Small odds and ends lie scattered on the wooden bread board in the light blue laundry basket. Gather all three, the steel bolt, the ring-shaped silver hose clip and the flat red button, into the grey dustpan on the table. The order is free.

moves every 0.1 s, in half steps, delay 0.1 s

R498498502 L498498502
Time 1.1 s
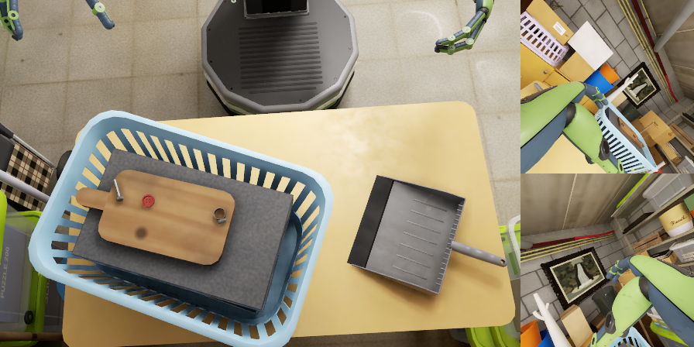C571 R416665367522532408415459466118t515472641i523610644m506610644e408619511 L576719403404513474476511596118t515527641i523390644m506390644e608634481

R498504502 L498504502
R498518502e500518498 L498516502e500518500
R500536502e500536498 L500536502e502538498
R500554502e499552496 L500554502e501554496
R500560502e499554496 L500562502e503560493
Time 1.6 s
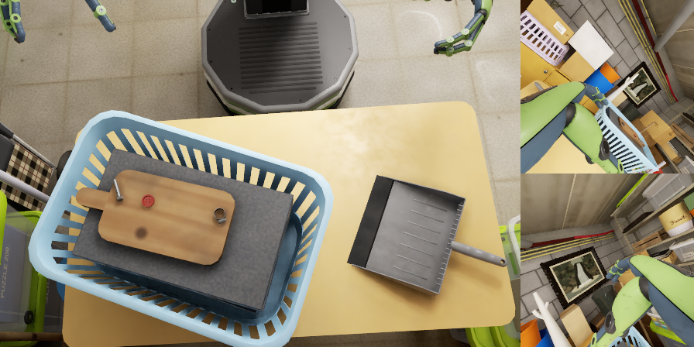C571 R416668367522532408415459466118t515472641i523610644m506610644e408621510 L576722403404513474476511596118t515527641i523390644m506390644e608636480

R499560504e499554496 L498560502e503558493
R498554502e500552498 L498554502e502554498
R498546502e500552502 L498546502e498550502
R498534502e502550508 L498534502e494542511
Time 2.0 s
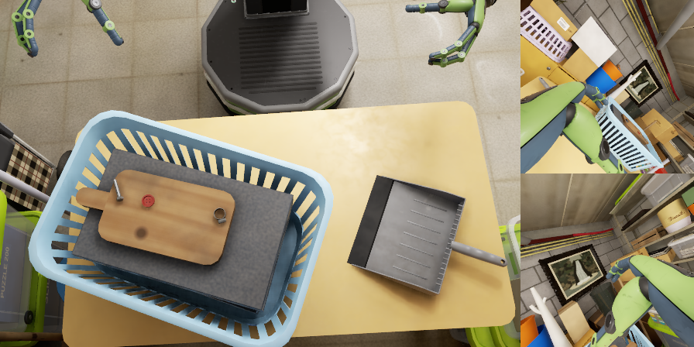C571 R416678367522532408415459466118t515472641i523610644m506610644e408630510 L576732403404513474476511596118t515527641i523390644m506390644e609646479

hold
hold
hold
L500498502
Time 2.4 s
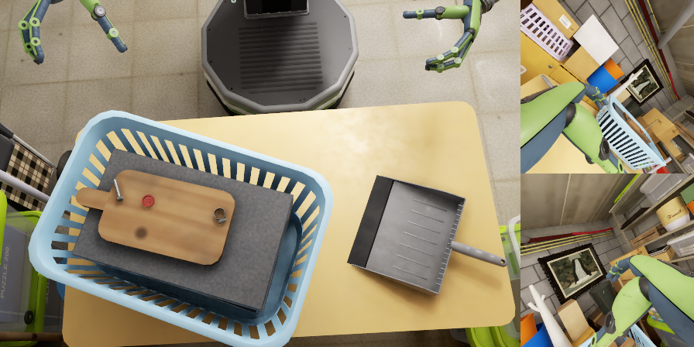C571 R416682367522532408415459466118t515472641i523610644m506610644e408636511 L576736403404513474476511596118t515527641i523390644m506390644e608652481

hold
hold
R504514489509500502500t500502501i500498500m500498500
R508530472519500504500t500507502i500493500m500493500
